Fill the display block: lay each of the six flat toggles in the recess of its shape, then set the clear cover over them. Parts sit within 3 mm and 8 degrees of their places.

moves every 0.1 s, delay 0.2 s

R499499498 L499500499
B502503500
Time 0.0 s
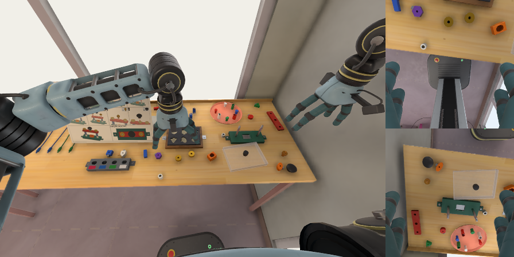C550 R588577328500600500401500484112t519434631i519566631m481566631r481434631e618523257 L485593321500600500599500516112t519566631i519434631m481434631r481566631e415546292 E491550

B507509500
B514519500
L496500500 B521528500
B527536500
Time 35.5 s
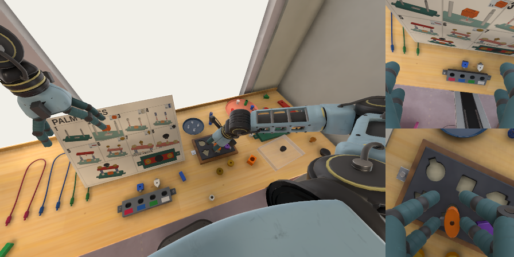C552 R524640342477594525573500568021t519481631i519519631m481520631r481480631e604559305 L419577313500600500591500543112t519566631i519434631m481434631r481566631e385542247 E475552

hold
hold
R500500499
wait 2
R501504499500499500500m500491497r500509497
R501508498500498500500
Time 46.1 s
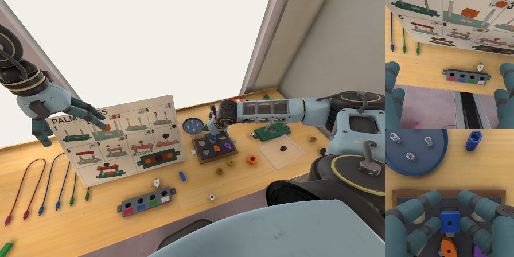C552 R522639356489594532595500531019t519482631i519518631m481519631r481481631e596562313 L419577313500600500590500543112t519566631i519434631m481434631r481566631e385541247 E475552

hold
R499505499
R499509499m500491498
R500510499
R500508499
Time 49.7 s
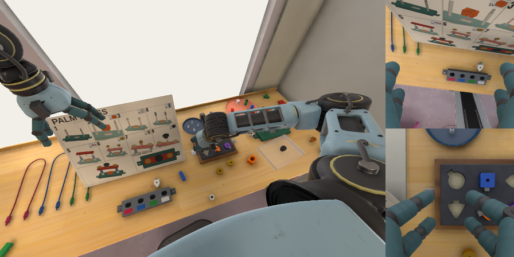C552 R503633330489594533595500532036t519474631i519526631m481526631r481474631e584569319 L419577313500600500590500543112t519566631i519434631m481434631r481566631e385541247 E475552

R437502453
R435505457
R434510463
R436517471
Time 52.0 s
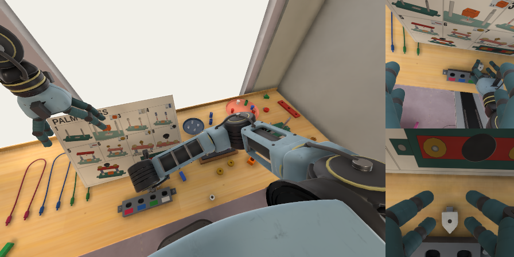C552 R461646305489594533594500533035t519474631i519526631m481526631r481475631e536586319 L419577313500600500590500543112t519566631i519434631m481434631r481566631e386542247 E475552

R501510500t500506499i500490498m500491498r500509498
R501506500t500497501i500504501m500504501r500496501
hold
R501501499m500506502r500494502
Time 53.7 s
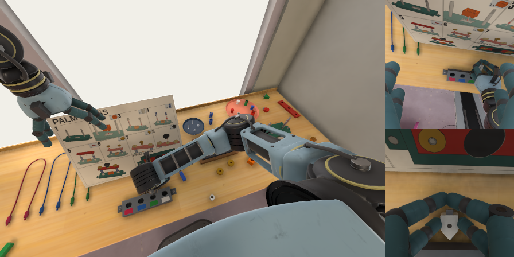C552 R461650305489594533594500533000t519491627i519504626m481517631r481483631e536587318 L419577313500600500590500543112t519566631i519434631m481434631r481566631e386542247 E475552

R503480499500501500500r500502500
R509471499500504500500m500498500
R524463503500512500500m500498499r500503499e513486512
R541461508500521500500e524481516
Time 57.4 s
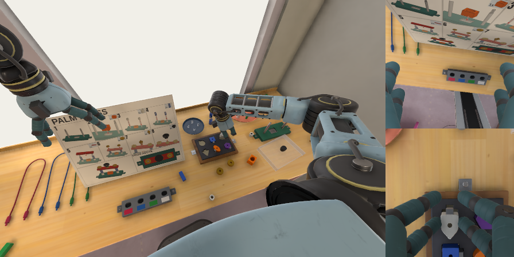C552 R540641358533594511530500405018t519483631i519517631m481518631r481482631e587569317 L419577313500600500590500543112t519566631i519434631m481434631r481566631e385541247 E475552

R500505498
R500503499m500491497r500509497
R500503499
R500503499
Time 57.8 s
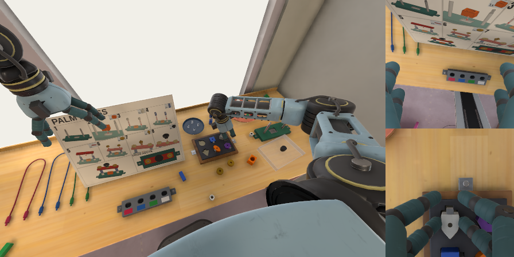C552 R540644358533594510530500405018t519483631i519517631m481518632r481483632e587570317 L419577313500600500591500543112t519566631i519434631m481434631r481566631e385541247 E475552

Rm500490497
R500501499
Rr500509496
hold
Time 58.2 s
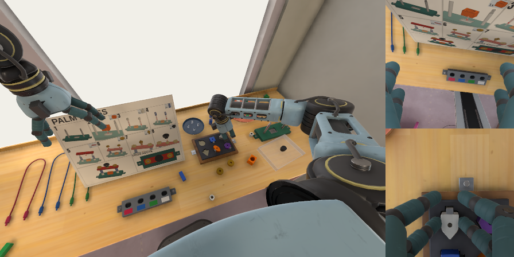C552 R540645358533594510530500405018t519483631i519517631m481517631r481482632e587570317 L419577313500600500590500543112t519566631i519434631m481434631r481566631e385541247 E475552

Rm500490496
hold
L501499497
L505499489e497496494
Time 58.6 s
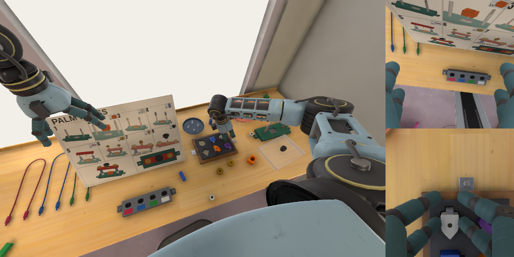C552 R540645358533594510530500405018t519483631i519517631m481517631r481482631e587570317 L419577313500600500590500543112t519566631i519434631m481434631r481566631e385541247 E475552

L509499479e494491487
Rr500510496 L515499467
L519499460
L519499461
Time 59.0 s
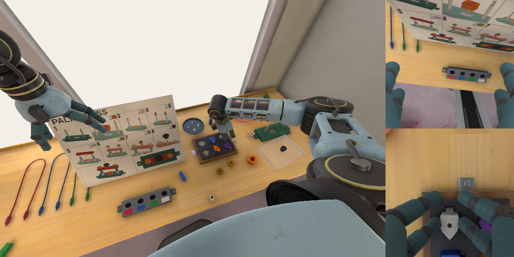C552 R540645358533594510530500405018t519483631i519517631m481517631r481482631e587570317 L423577305500600500591500543112t519566631i519434631m481434631r481566631e383539243 E475552

Rr500511497 L515499467
L509499479
hold
hold
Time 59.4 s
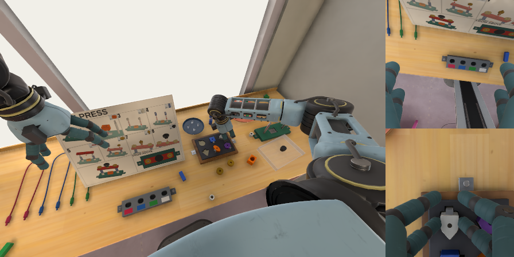C552 R540645358533594510530500405018t519483631i519517631m481517631r481482631e587571317 L427577296500600500591500542112t519566631i519434631m481434631r481566631e381539238 E475552

hold
Rt500494500i500507500m500497497r500504497
Rt500492500i500508500m500499497r500502497
Rm500500498r500500498
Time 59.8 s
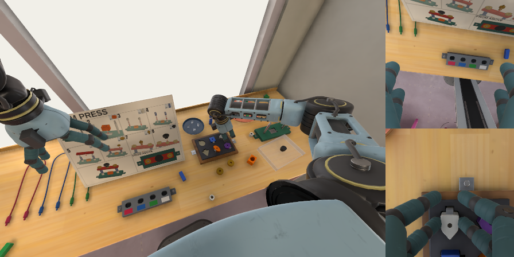C552 R540645358533594510530500405023t519480631i519520631m481518631r481482631e587571317 L428576295500600500590500543112t519566631i519434631m481434631r481566631e381539237 E475552

Rt500497500m500501499r500499499
Rm500502500r500499500
Rm500502500r500498500
Rm500504501r500496501
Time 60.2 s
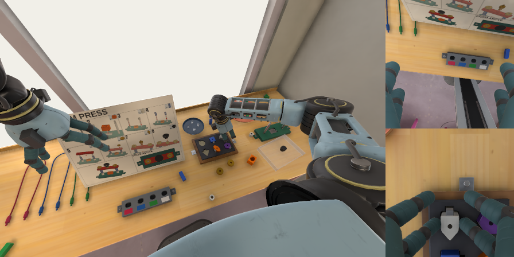C552 R540645358533594510530500405033t519475631i519525631m481520629r481481630e587571317 L428576295500600500590500543112t519566631i519434631m481434631r481566631e381539238 E475552

R500496499r500495501
R500490499m500504501
R500478499m500502501r500497501
R500467499
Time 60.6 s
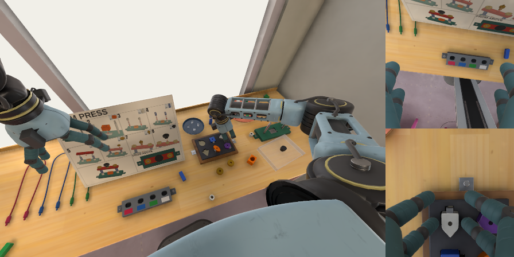C552 R540644358533594511530500405033t519475631i519525631m481523630r481477630e587570317 L428577295500600500591500543112t519566631i519434631m481434631r481566631e381539238 E475552

R500460499e505483502
R500460499e504484502
R500472499
hold
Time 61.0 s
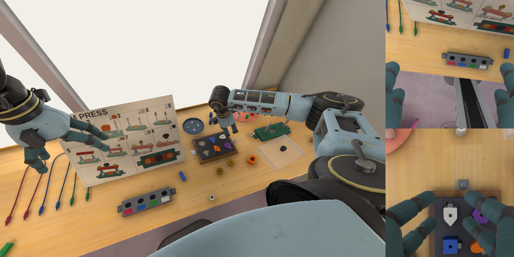C552 R540631358532594511530501405033t519475631i519525631m481524631r481475631e589565317 L428577295500600500591500543112t519566631i519434631m481434631r481566631e381539238 E475552

hold
hold
R500499499
hold
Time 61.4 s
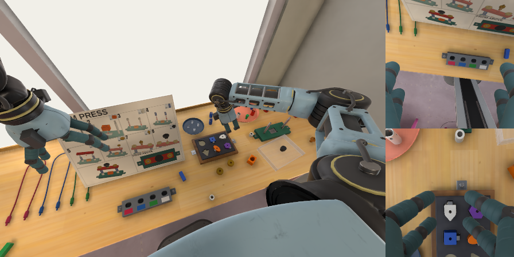C552 R540628358533594511530500405033t519475631i519525631m481524631r481475631e589564317 L428577295500600500591500543112t519566631i519434631m481434631r481566631e381539237 E475552

B502493500
B504482500
B507469500
B510459500
L506499502 B512450500
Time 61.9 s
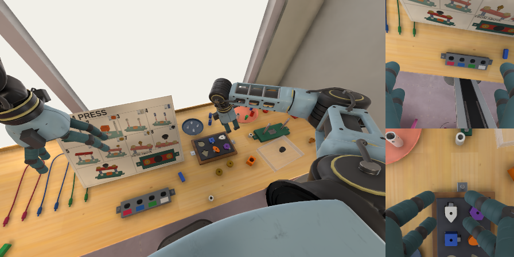C552 R541627359533594511530500405033t519475631i519525631m481524631r481475631e593564320 L428577296501600500590499543112t519566631i519434631m481434631r481566631e385540241 E475552

B513445500
B513443500
B513445500
B512449500
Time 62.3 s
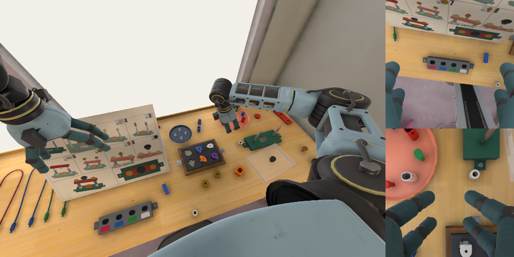C552 R540628358533594510530500405033t519475631i519525631m481524631r481475631e592564319 L428577295500600500591500543112t519566631i519434631m481434631r481566631e383539239 E475552

B510456500
B508465500
B505477499
B503489499
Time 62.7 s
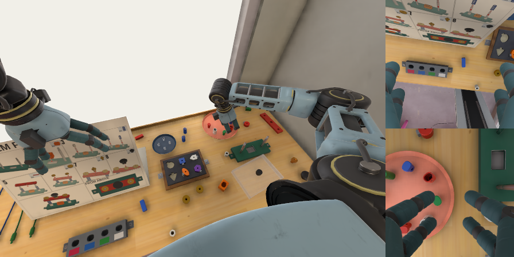C552 R540628358532594510530500405033t519475631i519525631m481524631r481475631e588564316 L427577295500600500590501543112t519566631i519434631m481434631r481566631e379539236 E475552

L497500496
hold
hold
hold
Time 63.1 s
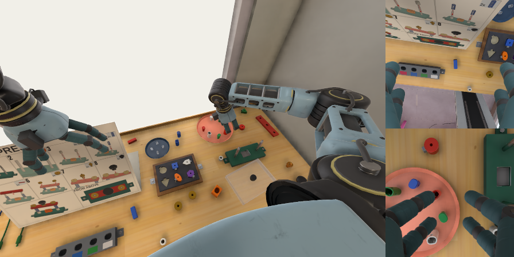C552 R540628358533594511530500405033t519475631i519525631m481524631r481475631e589564317 L427577295500600500590500543112t519566631i519434631m481434631r481566631e380540237 E475552

hold
hold
hold
hold
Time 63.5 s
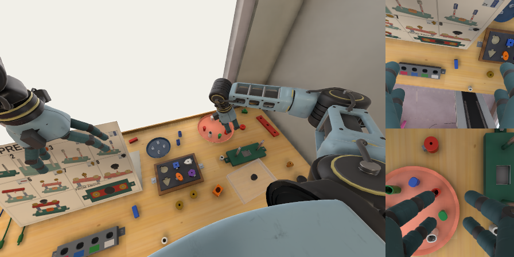C552 R540628358533594510530500405033t519475631i519525631m481524631r481475631e589564317 L428577295500600500591500543112t519566631i519434631m481434631r481566631e381539237 E475552

R508502505500493500500t500495500i500505500m500505500r500495500
R517506512500485500500
R526510519500472500500i500504500
R530511523500460500500
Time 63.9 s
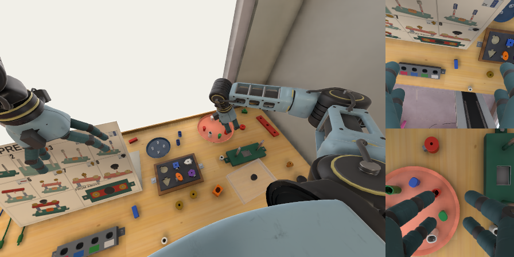C552 R542629359532594512534500406037t519473631i519527631m481526631r481474631e591564316 L428577295500600500591500543112t519566631i519434631m481434631r481566631e381539238 E475552

R531511524500451500500
R531510524501447500500
R530509524501445500500
R529510523501445501500
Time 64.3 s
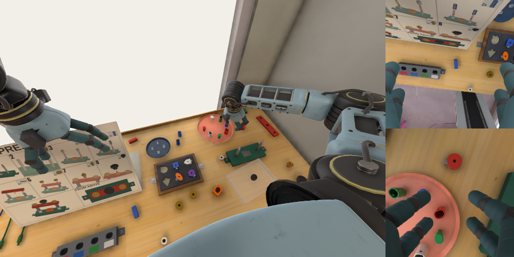C552 R551633368523594525574499433043t519471631i519529631m481529631r481471631e599560309 L428577295500600500591500543112t519566631i519434631m481434631r481566631e381540237 E475552

R527514521501446501500
R525519519501450501500
R520523514501459500500
R514524509501471500500
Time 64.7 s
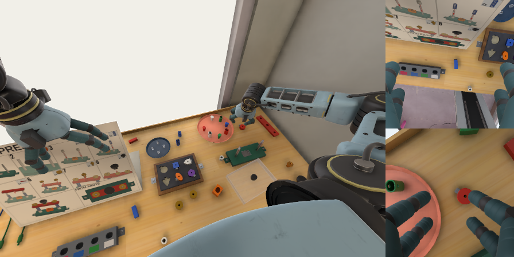C552 R560637376503594533600500492043t519470631i519529631m481529631r481470631e605557303 L428577295500600500591500543112t519566631i519434631m481434631r481566631e381540238 E475552

R507517505501483500500
R503508501
hold
hold
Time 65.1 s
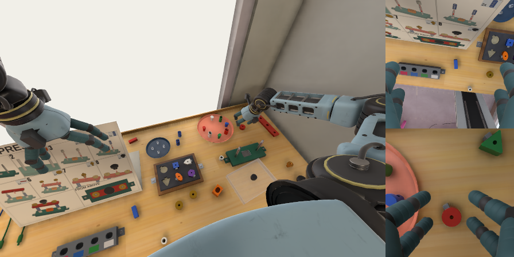C552 R565645380491594533597500526043t519470631i519529631m481529631r481470631e605558303 L428577295500600500590500543112t519566631i519434631m481434631r481566631e381539237 E475552

hold
R499504499i500499500r500501500
R499509499t500504500i500493499m500493499r500507499
R499512499t500502500i500498500m500498500r500502500
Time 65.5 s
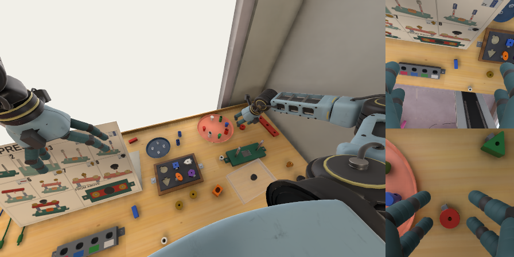C552 R565646380491594533596500527043t519470631i519529631m481529631r481471631e605558303 L428577295500600500590500543112t519566631i519434631m481434631r481566631e381539238 E475552

R500510498t500506499i500491498m500491498r500509498
R500506498t500500501i500502500m500501500r500499500
Rt500499500
Ri500504501m500504501r500496501
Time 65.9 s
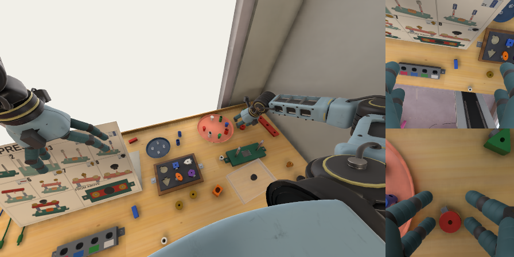C552 R565649380491594533596500526032t519475631i519523630m481523630r481477630e604560304 L428577295500600500591500543112t519566631i519434631m481434631r481566631e381540237 E475552

R499499499t500499500
hold
hold
hold
Rt500505500i500495500m500496500r500505500
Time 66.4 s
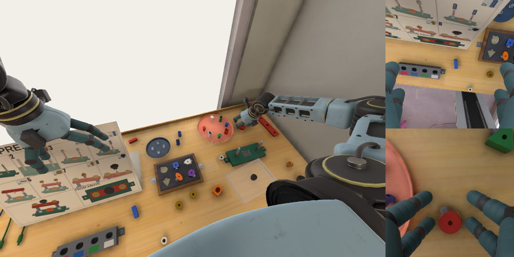C552 R565650380491594533596500526039t519473631i519527631m481527631r481473631e604560304 L428577295500600500590500543112t519566631i519434631m481434631r481566631e381540238 E475552

hold
Rt500505500i500495500m500495500r500505500
Rt500504500i500496500m500496500r500504500
Rt500506499i500491498m500491498r500509498
Rt500512495i500481493m500481493r500520493
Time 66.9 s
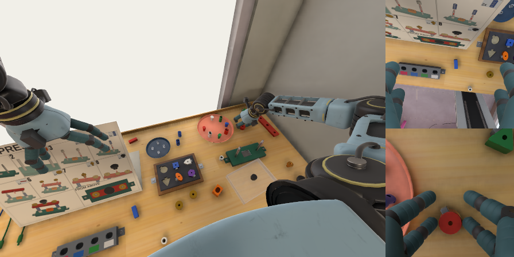C552 R565650380491594533596500526028t519478631i519522631m481523631r481478631e604560304 L428577295500600500591500543112t519566631i519434631m481434631r481566631e381540238 E475552

R500497499t500515494i500476490m500475490r500525490
R500493499t500496501i500505501m500499500r500501500
R498484498t500491504i500513505m500499501
R496474497500499500500
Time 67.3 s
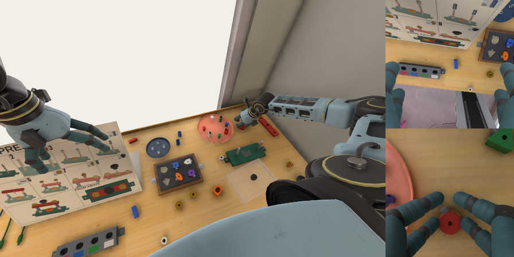C552 R565649380491594533596500526000t519491627i519505625m481521630r481480631e604559304 L428577295500600500591500543112t519566631i519434631m481434631r481566631e381540238 E475552

R486465490500497500500r500501500
R470460481500494500500m500497500
R453463470500492500500r500502500
R441471463500491500500m500496499
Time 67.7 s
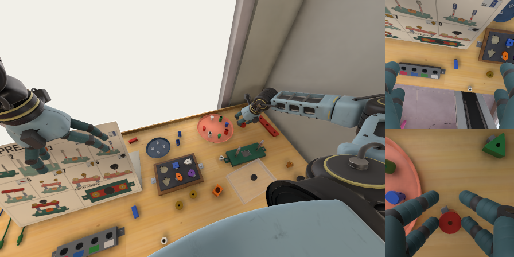C552 R562640378490594533596500528023t519480631i519519631m481522632r481478631e607556301 L428577295500600500591500543112t519566631i519434631m481434631r481566631e381539237 E475552

R434481459500490500500r500503499
R431488457500489501500m500496499
R429493456499489501500m500496499r500504499e482512521
R430495455499490501500e476515525
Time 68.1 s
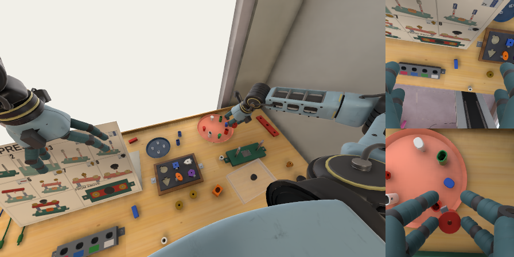C552 R542631366487594532592499539024t519480631i519520631m481521632r481478632e606556303 L428577295500600500591500543112t519566631i519434631m481434631r481566631e381540238 E475552

R430496455500491500500e470517529
R430498455500493500500m500495499r500505499e462520532
R430500455e454524533
R430501456m500495498
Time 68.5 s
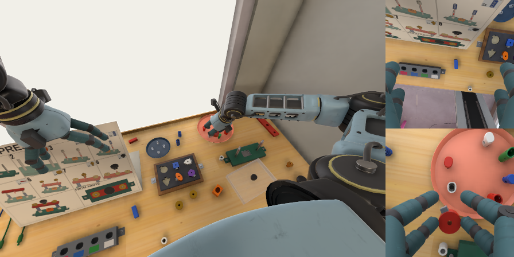C552 R517629350483594530587500549024t519480631i519520631m481521632r481478631e596562313 L428577295500600500591500543112t519566631i519434631m481434631r481566631e381540238 E475552

R430502456r500506499
R430504456
R432509456r500506498
R435514457m500495498r500506498
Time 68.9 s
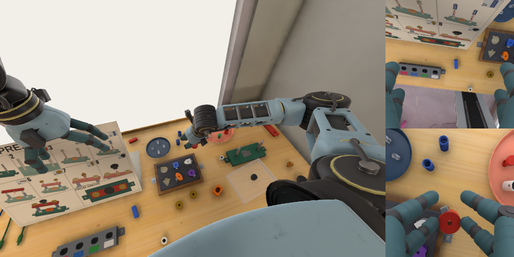C552 R493630335483594530586499551024t519480631i519520631m481521631r481478632e575572323 L428576295500600500590500543112t519566631i519434631m481434631r481566631e381539238 E475552

R444518463
R457521471m500494498r500506498
R473519481
R487512490
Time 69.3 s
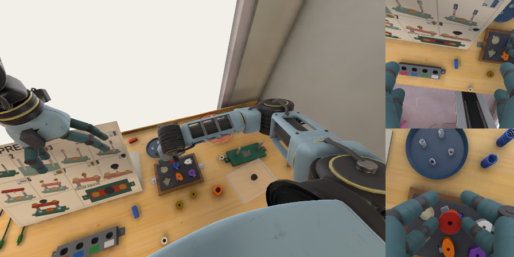C552 R471635321483594530586499551024t519480631i519520631m481521631r481479631e552580324 L428577295500600500590500543112t519566631i519434631m481434631r481566631e381539238 E475552

R496505496500499501500m500493499r500507498
hold
hold
hold
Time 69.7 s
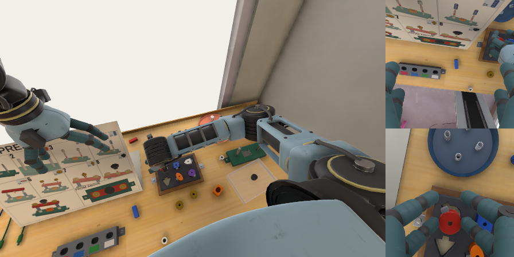C552 R465639318483594530586500551024t519480631i519520631m481521631r481479631e548582323 L428577295500600500591500543112t519566631i519434631m481434631r481566631e381539238 E475552

Rm500492498
hold
R502500500
Rr500508498
Rm500492498
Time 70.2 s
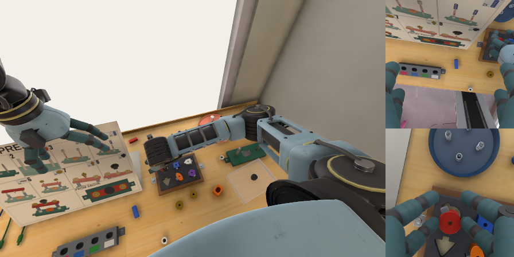C552 R466639318482594529586500552024t519480631i519520631m481521631r481479631e549582323 L428577295500600500590500543112t519566631i519434631m481434631r481566631e381539238 E475552

hold
R501499500
Rm500491498
R501500500
R501504499500497500500
R501509499500494500500r500509498
R501510499m500491497
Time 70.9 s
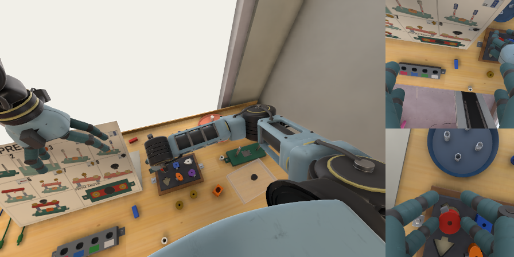C552 R466639318482594529585500552024t519480631i519520631m481521632r481479631e549582323 L428577295500600500590500543112t519566631i519434631m481434631r481566631e381539238 E475552

R501508499500497500500
R501506499r500509497
R501505499r500510497
R500504499
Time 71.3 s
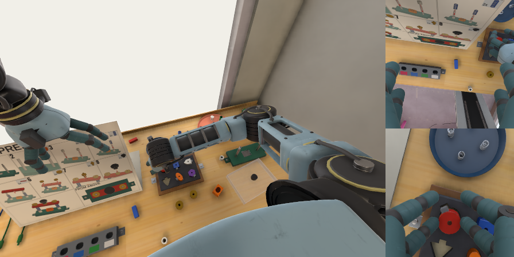C552 R466643318481594528583500556024t519480631i519520631m481520631r481479632e550583323 L428577295500600500591500543112t519566631i519434631m481434631r481566631e381539238 E475552

R500503499
R500503500
R501502500m500491497
Rr500510497
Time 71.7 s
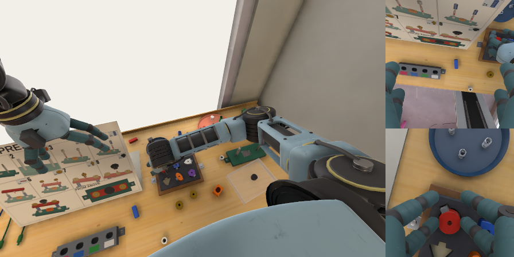C552 R466644318481594528583500556024t519480631i519520631m481521631r481479631e549583322 L428577295500600500591500543112t519566631i519434631m481434631r481566631e381539238 E475552

R501500499
R501500499r500511497
Rr500511496
hold
Rt500494500i500506500m500496497r500505497
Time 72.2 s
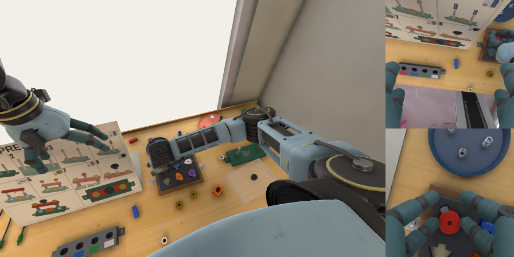C552 R466645318481594528583500556024t519480631i519520631m481521631r481479631e550583322 L428577295500600500591500543112t519566631i519434631m481434631r481566631e381539238 E475552

Rt500492500i500508500m500499498r500501498
Rm500500498r500500498
Rm500501499r500499499
Rm500502499r500498499
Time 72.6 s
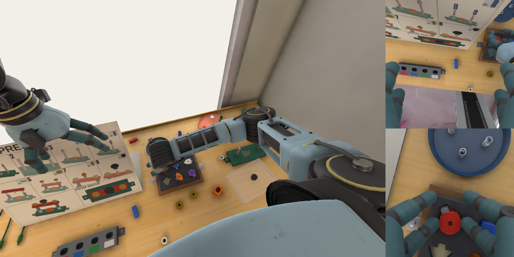C552 R466645318481594528583500556035t519474631i519525631m481522630r481479630e550583322 L428577295500600500591500543112t519566631i519434631m481434631r481566631e381539238 E475552

Rm500502500r500497500
Rm500504501r500496501
Rr500496502
Rm500503502r500496502
